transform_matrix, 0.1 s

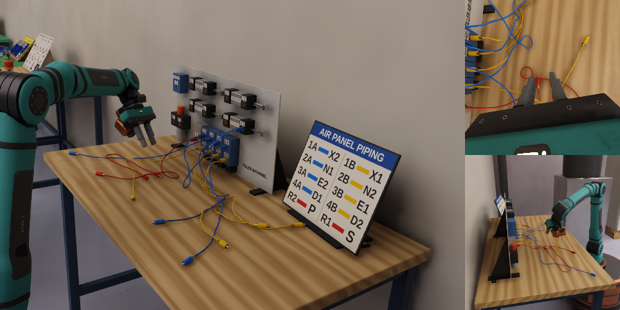R 525 443 131, 26 -49 -83, -89 -45 -1, 29. Base. Camera 193 -1059 617, 38 87 -32, 92 -38 5
matrix: 0.369 -0.893 0.258 0.525 -0.744 -0.450 -0.493 0.443 0.557 -0.010 -0.831 0.131; gripper: 0.029
base: 0.000 0.000 0.000

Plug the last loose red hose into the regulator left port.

matrix: 0.266 -0.949 0.170 0.504 -0.794 -0.316 -0.519 0.462 0.546 0.003 -0.838 0.097
